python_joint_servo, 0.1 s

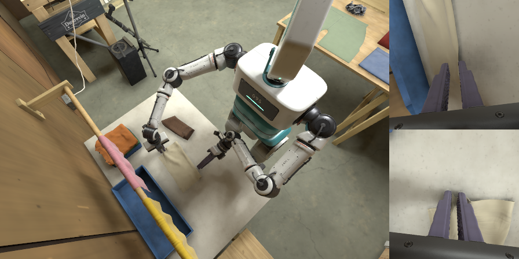R joints 71 32 -90 63 82 -75 -49, 552 -244 13, -3 1 -100, -99 15 4, 11. L joints 63 10 -116 108 3 -91 22, 438 -14 38, 79 -8 -61, -61 7 -79, 16. Torso joints 401. Base. Camera 611 214 1152, -24 -35 -91, -78 62 -4
right.servo_j([1.246, 0.554, -1.578, 1.104, 1.431, -1.311, -0.851])
right.gripper.move(0.011)
left.servo_j([1.097, 0.172, -2.028, 1.891, 0.059, -1.583, 0.389])
left.gripper.move(0.016)
torso.move(0.401)
base.move(0.000, 0.000, 0.000)

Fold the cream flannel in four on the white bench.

right.servo_j([1.240, 0.562, -1.583, 1.123, 1.420, -1.303, -0.836])
right.gripper.move(0.008)
left.servo_j([1.098, 0.172, -2.027, 1.891, 0.060, -1.582, 0.389])
